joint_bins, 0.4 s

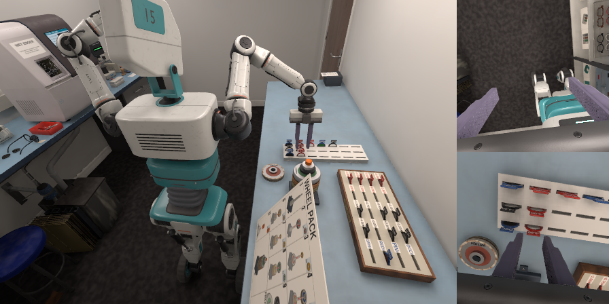R joints 127 -5 115 118 49 57 88, 243 -494 87, -19 -1 -98, 4 -100 0, 36. L joints 161 28 -118 84 149 -109 50, 335 163 433, 0 0 -100, 0 -100 0, 128. Torso joints 389. Base. Camera -566 -377 700, 75 22 -62, 20 -97 -11

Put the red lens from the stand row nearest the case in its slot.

120 133 137 128 138 118 125 72 128 128 128 128 128 128 128 255 128 128 128 128
